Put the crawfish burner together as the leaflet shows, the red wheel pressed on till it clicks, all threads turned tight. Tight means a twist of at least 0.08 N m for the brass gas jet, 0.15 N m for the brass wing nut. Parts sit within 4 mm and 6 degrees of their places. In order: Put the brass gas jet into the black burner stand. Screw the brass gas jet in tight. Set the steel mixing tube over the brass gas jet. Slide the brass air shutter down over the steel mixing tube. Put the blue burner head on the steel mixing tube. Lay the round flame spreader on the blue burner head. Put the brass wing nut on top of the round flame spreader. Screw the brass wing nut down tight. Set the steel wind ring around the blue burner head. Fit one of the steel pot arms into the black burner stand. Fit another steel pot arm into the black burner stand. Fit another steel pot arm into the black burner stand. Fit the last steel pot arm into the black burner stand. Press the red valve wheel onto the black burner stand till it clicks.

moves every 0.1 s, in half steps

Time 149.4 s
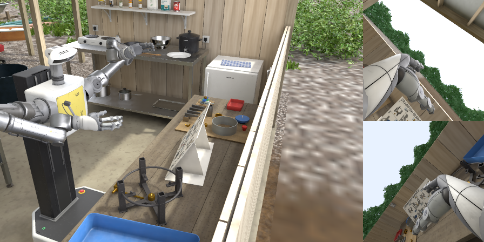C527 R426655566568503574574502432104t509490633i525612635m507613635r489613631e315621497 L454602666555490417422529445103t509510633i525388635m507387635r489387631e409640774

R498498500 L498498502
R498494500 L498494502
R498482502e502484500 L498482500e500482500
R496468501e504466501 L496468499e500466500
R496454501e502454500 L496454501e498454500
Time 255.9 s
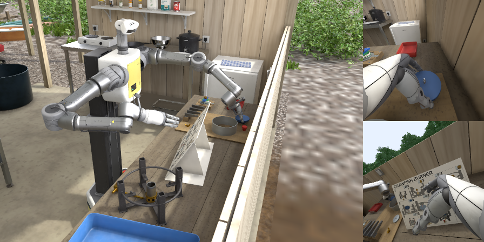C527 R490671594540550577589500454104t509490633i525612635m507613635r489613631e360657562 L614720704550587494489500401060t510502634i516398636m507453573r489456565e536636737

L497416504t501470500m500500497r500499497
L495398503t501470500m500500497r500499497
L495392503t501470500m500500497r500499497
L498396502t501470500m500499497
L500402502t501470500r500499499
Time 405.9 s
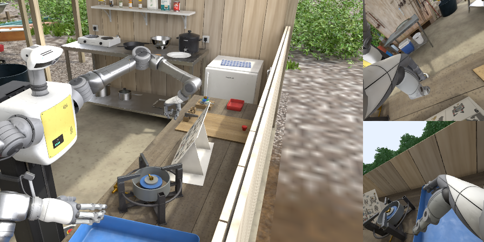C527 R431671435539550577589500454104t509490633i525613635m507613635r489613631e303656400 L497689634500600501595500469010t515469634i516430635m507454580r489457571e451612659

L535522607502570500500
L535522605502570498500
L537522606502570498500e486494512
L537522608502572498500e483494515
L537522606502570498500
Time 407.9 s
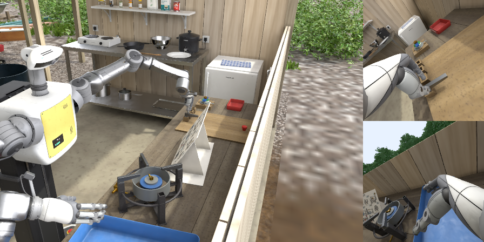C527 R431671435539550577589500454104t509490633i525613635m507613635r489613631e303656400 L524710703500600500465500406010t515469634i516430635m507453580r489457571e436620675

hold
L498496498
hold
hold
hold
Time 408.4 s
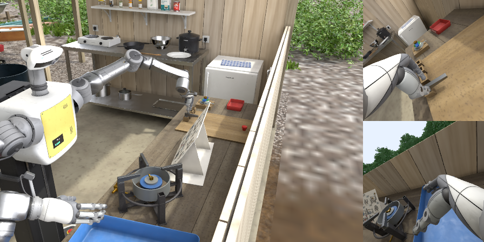C527 R431671435539550577589500454104t509490633i525613635m507613635r489613631e303656400 L524710703500600500465500406010t515469634i516430635m507454580r489457571e436620675

L498514500t500497500i500502500e512502492
L498528500t500496499i500503499m500499500
L498530500t501485496i502514496m500500497r500500498
L498524502500498500500t500499500i500501500m500499500r500500501
L498514500t500496499i501504499m500500499r500500499
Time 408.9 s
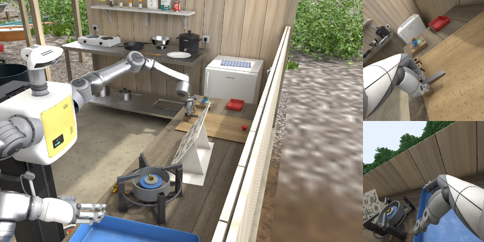C527 R431671435539550577589500454104t509490633i525613635m507613635r489613631e303656400 L524716703500600500465500406002t516462633i517435634m507453579r489457571e439622673

L496508499t501486495i502512495m500500498r500499498
Lt502476490i504523490m500500496r500500497
L498500500t502480492i503519492r500500497
Lt501481493i503518493m500500497r500500497
Lt501483493i503516494m500500497r500500497
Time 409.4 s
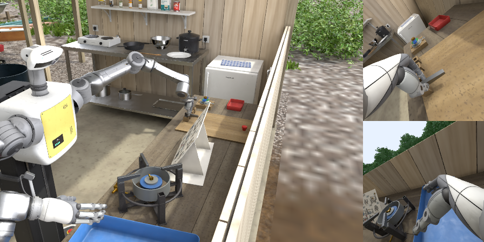C527 R431671435539550577589500454104t509490633i525613635m507613635r489613631e303656400 L524717703500600500465500406000t517460632i517438633m507453575r489456567e439622673

Lt501481492i503518493m500500497r500500497
L498500500t503474488i505524488m500500497r500499497
L498502500t502473488i505526488m500500497r500499497
Lt502472487i505527487m500500497r500499497
Lt502472487m500500497
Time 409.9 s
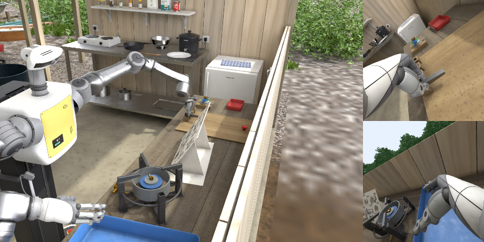C527 R431671435539550577589500454104t509490633i525613635m507613635r489613631e303656400 L524717703500600500465500406000t517460632i518438633m507452570r489455562e439622673

Lt503472487m500499497r500499498
Lt503472487
Lt503472487r500498499
Lt502472487
Lt503472487
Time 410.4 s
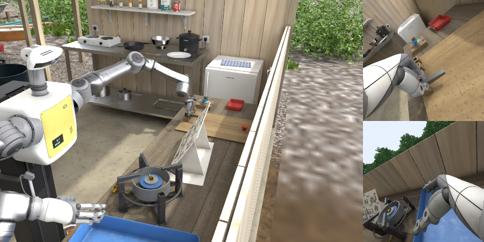C527 R431671435539550577589500454104t509490633i525613635m507613635r489613631e303656400 L524717703500600500466500406000t517460632i518438633m507451568r489453560e439622673

L498498500t503472487
L498480500t503472487
L498458500t503472487
L498438498t503472487
L492432488500496500500t503472487
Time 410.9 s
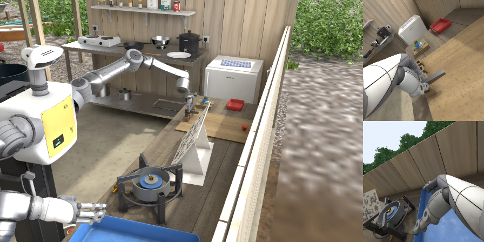C527 R431671435539550577589500454104t509490633i525613635m507613635r489613631e303656400 L524708703500600500466500406000t517459632i518438634m507451568r489453560e436619674

L478434460500488500500t503472487
L467440430500478500500t503472487
L461450408500470500500t503472487
L456462399500468500500t503472487
L453472397500466502500t503472487e511476486
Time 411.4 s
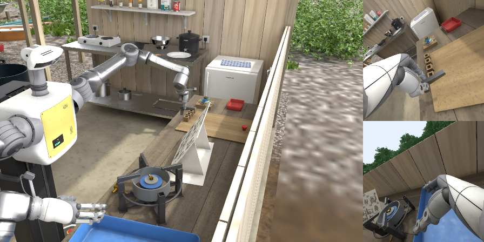C527 R431671435539550577589500454104t509490633i525613635m507613635r489613631e303656400 L514696683502600500488500401000t517459632i518437634m507451568r489453560e431611675

L453476397500466502500t503473487
L453478397500466502500t503473487
L453478395500466502500t503473487
L455478395500464502500t503472487
L457478393498464502500t503472487e536484466
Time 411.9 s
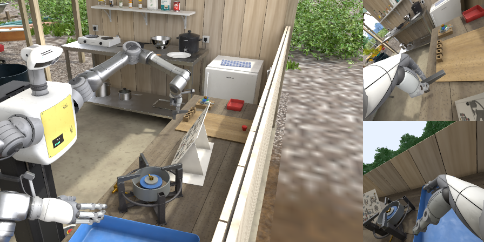C527 R431671435539550577589500454104t509490633i525613635m507613635r489613631e303656400 L502690656502600501519501402000t517459632i518438634m507451568r489453560e436607670

L460478392498466502500t503473487
L460478392500466502500t503473487
L461480392500466502500t503473487
L466480391498466502500t503473487
L468478391498466502500t503473487
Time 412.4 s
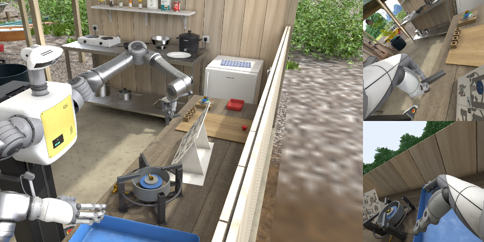C527 R431671435539550577589500454104t509490633i525613635m507613635r489613631e303656400 L493685627503600501548500412000t517459632i518438634m507451568r489453560e446605660

L470478389500464502500t503473487e548494443
L472480390500464502500t503473487e549492435
L474480388498466502500t503473487
L478478389498466502500t503473487
L480478389498466502500t503473487
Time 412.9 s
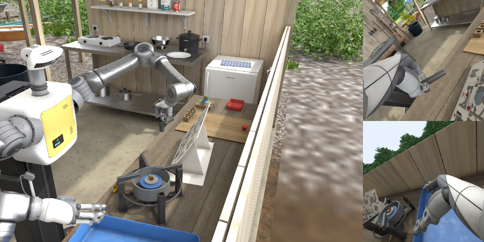C527 R431671435539550577589500454104t509490633i525613635m507613635r489613631e303656400 L486679598502600502573500431000t517459632i518438634m507451568r489453560e458603645

L482480389500466500500t503473487
L485480388500466500500t503473487e537498427
L487480386498466500500t503473487e533496424
L489480387498466500500t503473487e529500426
L490480389498468502500t503473487e527504425
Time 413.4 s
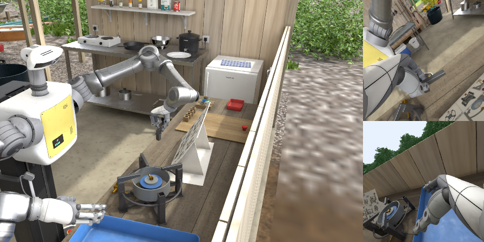C527 R431671434539550577589500454104t509490633i525613635m507613635r489613631e303656400 L483674569502600504590500456000t517459632i518438634m507451568r489453560e466603626

L494480390498468502500t503473487e523504423
L499478388498466500500t503473487
L501480389498466498500t503473487
L501480389498468500500t503473487
L503480389498468500500t503473487i504528486
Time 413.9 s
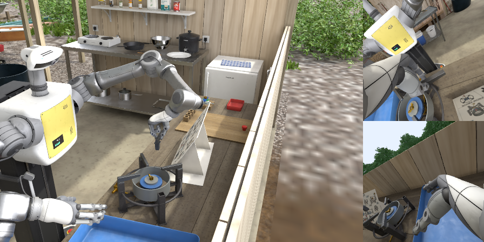C527 R431671434539550577589500454104t509490633i525613635m507613635r489613631e303656400 L482669539500600504599500484000t517459632i518438634m507451568r489453560e471604606

L505480387498468500500t503473487
L507480388498468500500t503473487
L509482388498468500500t503473487e499512409
L509482388498468500500t504473487
L509482390498470498500t504473487
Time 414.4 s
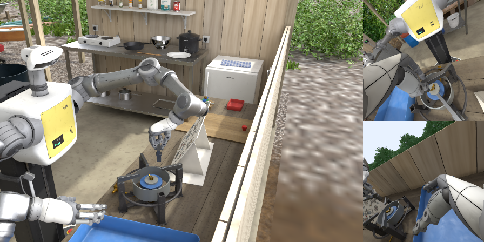C527 R431671434539550577589500454104t509490633i525613635m507613635r489613631e303656400 L484665512499600504600501510000t517459632i519438634m507451568r489453560e471607583

L508488392498470498500t504473487
L508502396498470498500t504473487
L506518404498472500500t504473488
L505540420498476500500t504473488
L504556440498482498500t504473487
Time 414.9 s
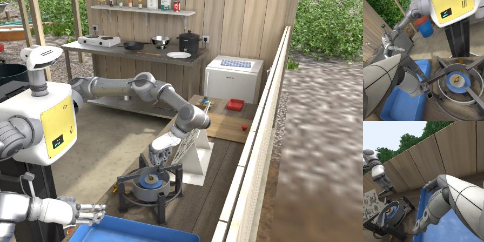C527 R431671434539550577589500454104t509490633i525613635m507613635r489613631e303656400 L487670484498600505594500535000t517459632i519438634m507451568r489453560e468617560

L502560464498488498500t504473487
L499550484t504473487
L498534498t504473487
L496518501t504473487
L496506501t504473487
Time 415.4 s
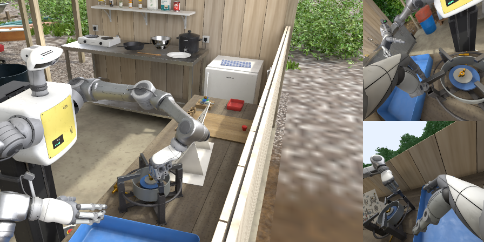C527 R431671435539550577589500454104t509490633i525613635m507613635r489613631e303656400 L487680480498600504592500538000t517459632i519438634m507451568r489453560e467624556

Lt504473487
Lt504473487
Lt504473487
hold
hold
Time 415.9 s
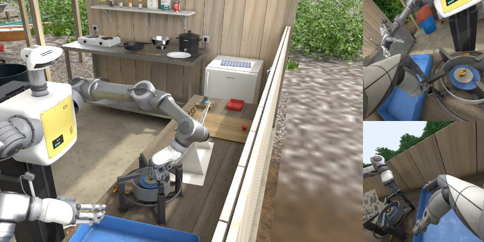C527 R431671434539550577589500454104t509490633i525613635m507613635r489613631e303656400 L487680480499600504592500538000t517459632i519438634m507451568r489453560e467625556

L497496508
hold
hold
L495498505
hold
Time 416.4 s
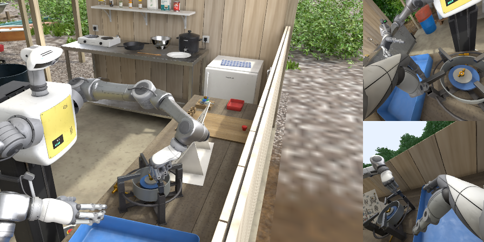C527 R431671434539550577589500454104t509490633i525613635m507613635r489613631e303656400 L487680481499600504592500539000t517459632i519438634m507451568r489453560e468624557

hold
L497498504500496502500
L499500504499492504500
L499504504499492504500
L497506504499494504500
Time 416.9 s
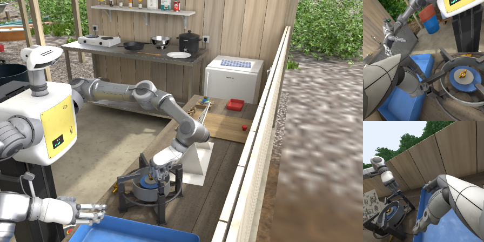C527 R431671434539550577589500454104t509490633i525613635m507613635r489613631e303656400 L487681481496600504590502543000t517459632i519438634m507452568r489453560e468625558

L497510504500496502500
L497514504
L497524504
L497534504
L497534504
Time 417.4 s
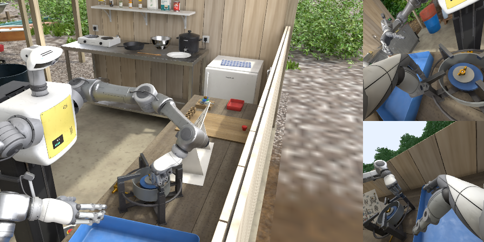C527 R431671434539550577589500454104t509490633i525613635m507613635r489613631e303656400 L487688481495600504590503544000t517459632i519438634m507452568r489453560e469629558

L497526504
L495512503
hold
hold
hold
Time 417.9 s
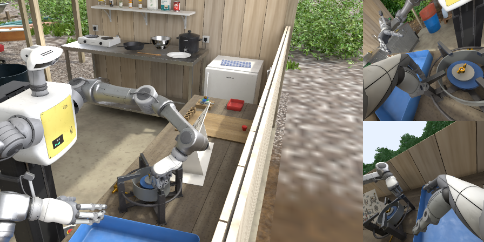C527 R431671434539550577589500454104t509490633i525613635m507613635r489613631e303656400 L487691481495600503590503544000t517459632i519438634m507452568r489453560e469631558

Lt504479491i503521490
Lt501493498i500508498
L497496504t500501500i499500500
L497490504i499499500
L497474504
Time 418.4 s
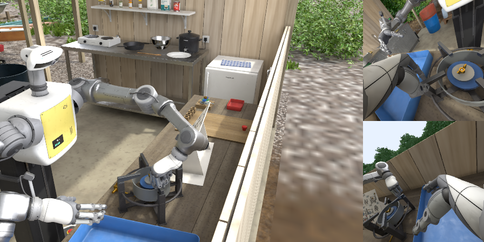C527 R431671434539550577589500454104t509490633i525613635m507613635r489613631e303656400 L487690481495600504590503544002t517462633i518436634m507452568r489453560e469631558

L497456504t500500499i500499499
L497444504t500502500i500498500
L497444504t498510501i499491501m500501505r500502504
L497462504t498510501i498491501m500502508r500501505
Lm500502508r500501506
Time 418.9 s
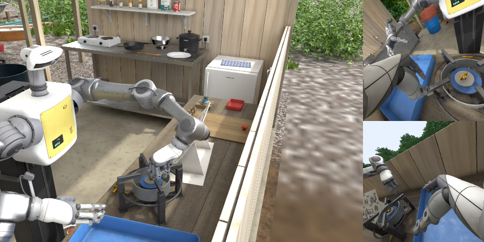C527 R431671434539550577589500454104t509490633i525613635m507613635r489613631e303656400 L487678481496600503590503544013t515470633i517428635m507453574r489454564e468624558

Lt499504501m499500507r500501506
Li499499501m500500502
Lm500500502r500502504
Lm500500502
Lt500501500i500499500m500499503
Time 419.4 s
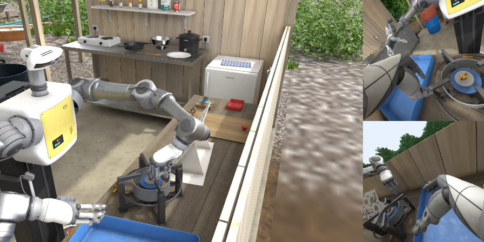C527 R431671434539550577589500454104t509490633i525613635m507613635r489613631e303656400 L487679481495600504590503544017t515473634i516425636m507454579r489457571e468624558

Lt498509502i501489502m499499513
Lt496522502i503477502m498485538
Lt495532500i507469500m497462551
Lt496528497i506475497m500439541
Li506485497m502452518
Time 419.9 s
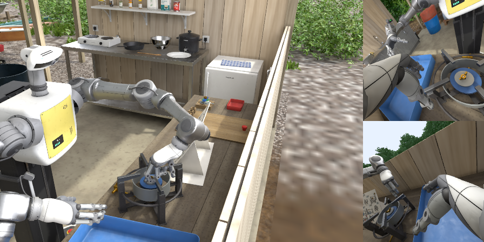C527 R431671434539550577589500454104t509490633i525613635m507613635r489613631e303656400 L487679481495600504590503544089t509505634i523393636m505407635r489457571e468625558

Lt499508498m502470503
Lm501488500
hold
L497482504e493488491
L497456504e492478488
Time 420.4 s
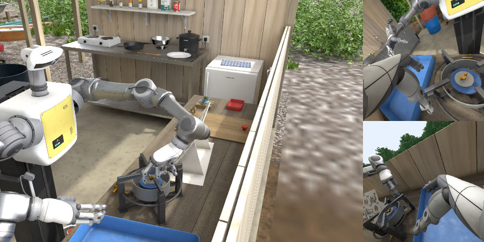C527 R431671434539550577589500454104t509490633i525613635m507613635r489613631e303656400 L487678481495600504590503544103t509510633i525388635m507388636r489457571e468623558

L497426504
L495410503
L495412503
L497428504
L497452504
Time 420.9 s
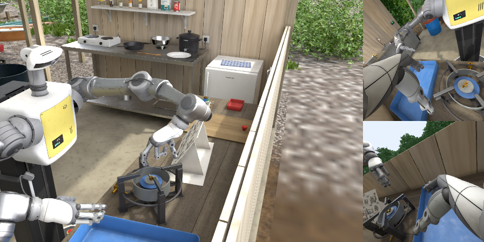C527 R431671434539550577589500454104t509490633i525613635m507613635r489613631e303656400 L487656481496600503590503544103t509510633i525388635m507387636r489457571e465614556

L497470504
L497486504
L497494506
hold
hold
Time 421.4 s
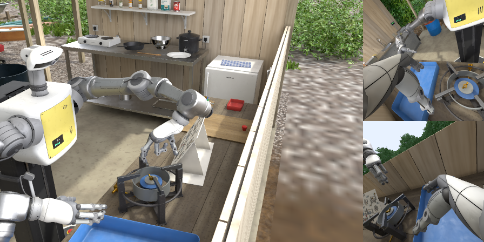C527 R431671434539550577589500454104t509490633i525613635m507613635r489613631e303656400 L487653481495600504590503544103t509510633i525388635m507387636r489457571e464613555

hold
B500502500
B501508500
B502516500
B503525500
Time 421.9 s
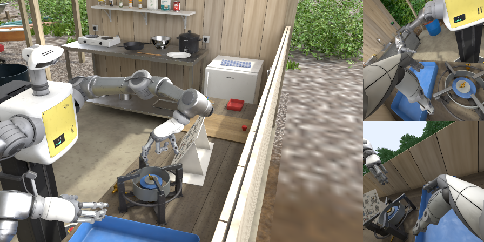C527 R432671437540550577589500454104t509490633i525613635m507613635r489613631e304656403 L488654483496600504590502544103t509510633i525388635m507387636r489457571e465613558

B504534500
B505543500
B506549500
B507555500
B508560500
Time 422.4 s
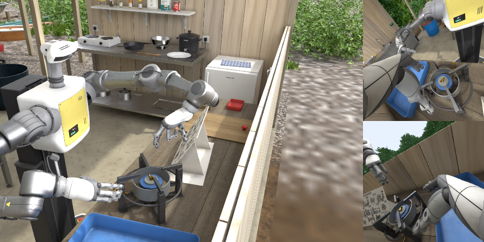C527 R442671462539550577589500454104t509490633i525613635m507613635r489613631e312656425 L497653509495600504590503544103t509510633i525388635m507387636r489457571e474613580

B508565500
B508568500
B509570500
B509571500
B509571500
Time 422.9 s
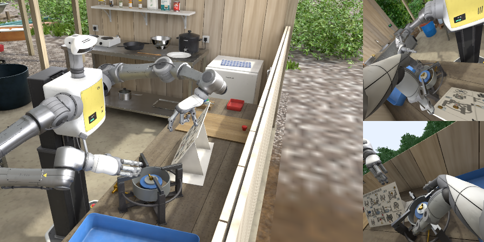C527 R455671497539550577589500454104t509490633i525613635m507613635r489613631e325656459 L511653544495600504590503544103t509510633i525388635m507387636r489457571e486613614

B509570500
B508567500
B508564500
B507559500
B507554500
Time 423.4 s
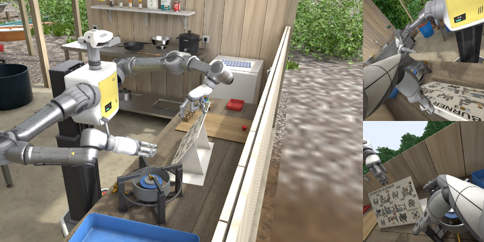C527 R467671530539550577589500454104t509490633i525613635m507613635r489613631e337656493 L523653576495600503590503544103t509510633i525388635m507387636r489457571e499613647

B506547500
B505540500
B504532500
B503524500
B502515500
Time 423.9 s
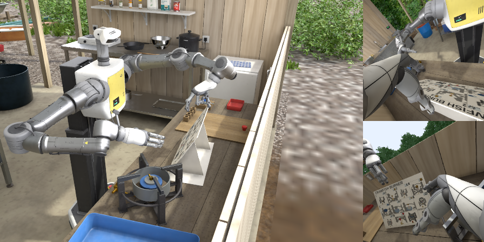C527 R473671547539550577589500454104t509490633i525613635m507613635r489613631e344656512 L529654593495600503590503544103t509510633i525388635m507387636r489457571e506613666

hold
hold
hold
L501498531500514500500t501494501i500503501m500503500 B500500500
L507498564498530500500t501491501i500507501m500507500
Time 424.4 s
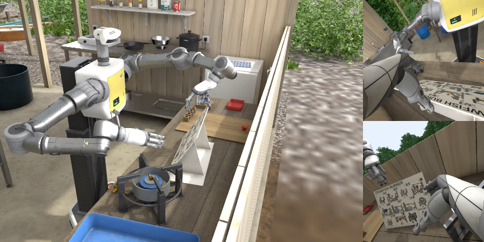C527 R473671546540550577589500454104t509490633i525613635m507613635r489613631e345656513 L529654596496600504593502537102t509507634i525389635m507389636r489457571e507613668

L513498593498544500500t502489501i500510501m500510500
L512498608498552498500t502490500i501510500m500511500
L512498611498558498500t502490500i501509499m500511500
L512498611500560498500t502490500i500509499m500511500
L511498613500560500500t502490500i500509500m500511500e502464547
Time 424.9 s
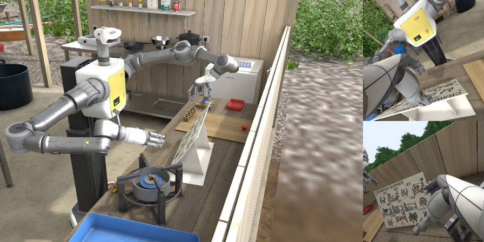C527 R473671547540550577589500454104t509490633i525613635m507613635r489613631e345656513 L534654624499600503599501489069t512491634i526406635m506406636r489457571e511607682

L513498614500558500500t502490500i500510500m500511500e492446545
L515496616500558500500t502491500i500510500m500510500e486440544
L515496614500560500500t500498500i500504500m500505500e486448548
L519500613500562500500t500498500i500504500m500504500e489460551
L526506610500564500500t500499500
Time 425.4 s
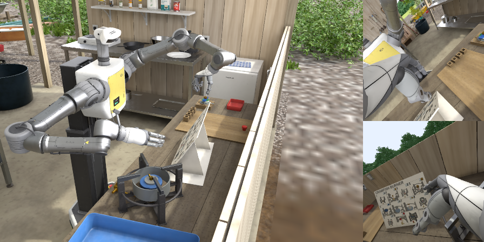C527 R473671547539550577589500454104t509490633i525613635m507613635r489613631e345656513 L539654650500600501582500443050t513483634i526415636m506417636r489457571e508593698

L535512603500568500500t501486498i499508499m500507498r500500498
L544518597500574498500t500499500i500502500m501500500r500500501
L557528583500576498500t500501500m500499500r500500501
L565534570502574498500e498498524
L576542553502574498500m500499500e504506513
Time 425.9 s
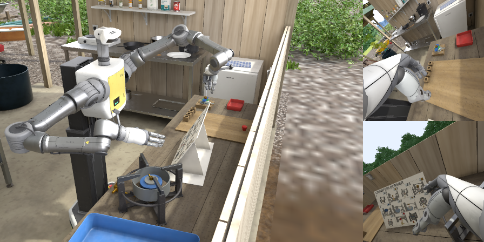C527 R473671547539550577589500454104t509490633i525613635m507613635r489613631e345656513 L552660672500600499531499405044t514480634i526419636m507419635r489457571e507589711

L583548538502574498500e509516510
L589554525500572498500e513526504
L591556513500570498500
L592558505500566498500
L591558499501564496500
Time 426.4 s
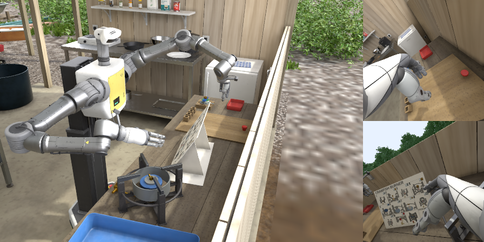C527 R473671547540550577589500454104t509490633i525613635m507613635r489613631e345656513 L578676677498600500463500407045t514480634i526419636m507418635r489457571e511597712

L594558498499564496500
L592558497499562496500
L589560499499560496500
L585564498499558496500
L575568501499552496500
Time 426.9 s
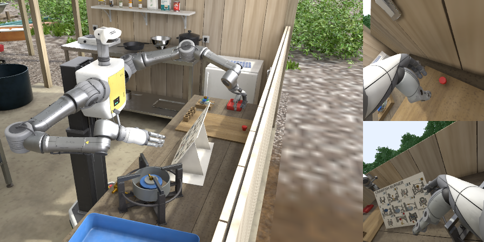C527 R473671547540550577589500454104t509490633i525613635m507613635r489613631e345656513 L602693676499600501420499440045t514480634i526419636m507418635r489457571e516612712

L563572499499544496500
L549578500499534496500
L535578500499524496500
L520568501498514498500
L510552502498508498500
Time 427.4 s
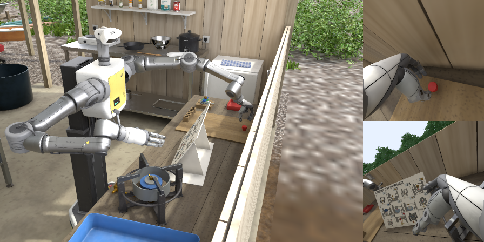C527 R473671547539550577589500454104t509490633i525613635m507613635r489613631e345656513 L612712675499600501408499460045t514480634i526419636m507418635r489457571e519630711

L502532500
L500516502
L497506504
hold
hold
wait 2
